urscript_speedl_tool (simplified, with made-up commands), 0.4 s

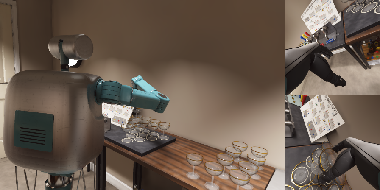R -31 322 1402, -1 100 0, 14 0 99, 96, tips 15 -9 124, 21 101 126, 4 103 125. L -417 463 1247, 0 100 0, -23 0 -97, 88, tips 15 5 124, 21 -98 125, 4 -98 125. Base. Camera 555, 1 16 99, 100 -4 0

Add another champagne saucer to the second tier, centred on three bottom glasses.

right: speedl(in_tool([-0.016, -0.012, -0.067, 0.00, 0.00, 0.08]), a=5)
right: rq_move(0)
right: set_thumb([0.000, 0.000, 0.000])
right: set_index([0.000, 0.000, 0.000])
right: set_middle([0.000, 0.000, 0.000])
left: speedl(in_tool([0.000, 0.000, 0.000, 0.00, 0.00, 0.00]), a=5)
left: rq_move(21)
left: set_thumb([0.000, 0.000, 0.000])
left: set_index([0.000, 0.000, 0.000])
left: set_middle([0.000, 0.000, 0.000])
set_base([0.000, 0.000, 0.000])
